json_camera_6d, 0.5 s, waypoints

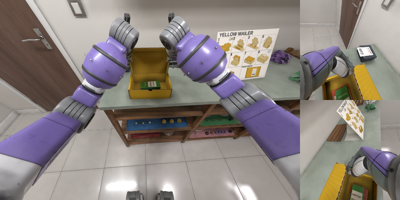R 104 -207 525, -35 -4 94, 93 12 35, 0, tips 14 39 124, 20 52 125, 3 55 125, -12 53 121. L -110 -204 523, 34 -4 94, 93 -13 -35, 0, tips 15 -39 124, 21 -51 125, 5 -54 125, -12 -53 121. Base. Head 0 50. Camera 1316, 0 -64 -77
{"right": {"position": [0.104, -0.207, 0.525], "rotation": [0.125, -0.992, 0.010, 0.928, 0.121, 0.353], "gripper": 0.000, "thumb": [0.014, 0.039, 0.124], "index": [0.020, 0.052, 0.125], "middle": [0.003, 0.055, 0.125], "ring": [-0.012, 0.053, 0.121]}, "left": {"position": [-0.110, -0.204, 0.523], "rotation": [-0.139, -0.990, 0.005, 0.929, -0.132, -0.345], "gripper": 0.000, "thumb": [0.015, -0.039, 0.124], "index": [0.021, -0.051, 0.125], "middle": [0.005, -0.054, 0.125], "ring": [-0.012, -0.053, 0.121]}, "base": [0.000, 0.000, 0.000], "head": [0.000, 0.874]}

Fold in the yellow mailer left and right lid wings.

{"right": {"position": [0.098, -0.168, 0.522], "rotation": [0.196, -0.934, -0.297, 0.893, 0.045, 0.448], "gripper": 0.000, "thumb": [0.020, 0.079, 0.102], "index": [0.019, 0.029, 0.114], "middle": [0.004, 0.044, 0.120], "ring": [-0.011, 0.046, 0.118]}, "left": {"position": [-0.103, -0.166, 0.520], "rotation": [-0.207, -0.933, -0.295, 0.895, -0.059, -0.442], "gripper": 0.000, "thumb": [0.021, -0.078, 0.102], "index": [0.019, -0.029, 0.113], "middle": [0.005, -0.044, 0.120], "ring": [-0.011, -0.046, 0.119]}, "base": [0.000, 0.000, 0.000], "head": [0.000, 0.873]}
